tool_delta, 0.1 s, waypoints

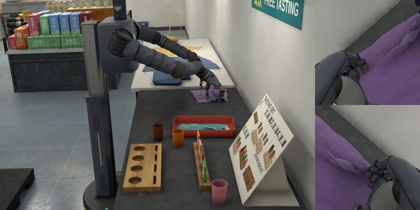R 316 756 2170, 1 100 2, 100 -1 4, 58, tips 15 11 124, 21 84 126, 4 84 125, -12 84 122, -28 86 109. L 306 755 2357, 0 100 -2, -100 0 9, 79, tips 15 0 124, 21 -94 125, 4 -94 125, -12 -95 121, -27 -93 108. Base. Camera 785, -1 35 94, 100 4 0

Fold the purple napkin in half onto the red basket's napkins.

R500500511500500502499t500500500i500499500m500500500r500500500l500500500 L500500510500500500499t500499500i500500500m500499500r500500500l500497499 B500500500
